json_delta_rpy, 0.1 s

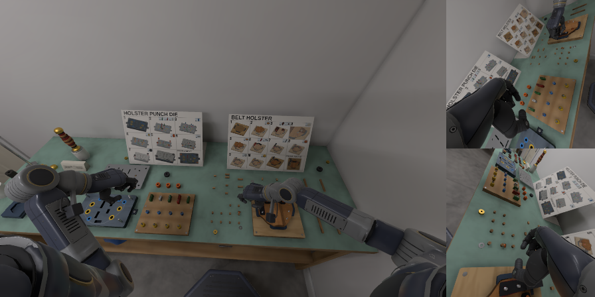R 418 -94 69, 0 0 -100, 43 90 0, 12, tips 17 28 107, 18 66 108, 6 44 74, -10 40 66, -21 39 59. L 359 355 233, 0 0 -100, -78 63 0, 10, tips 17 -29 107, 18 -65 108, 6 -44 74, -10 -40 66, -22 -39 59. Base. Head 3 48. Camera 112 4 768, 67 3 -74, 5 -100 0

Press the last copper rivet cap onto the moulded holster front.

{"right": {"position": {"x": -2.6, "y": 11.7, "z": 0.2}, "rotation": {"roll": 0.2, "pitch": 0.0, "yaw": 4.1}}, "left": {"position": {"x": 0.1, "y": 0.5, "z": -0.2}}}
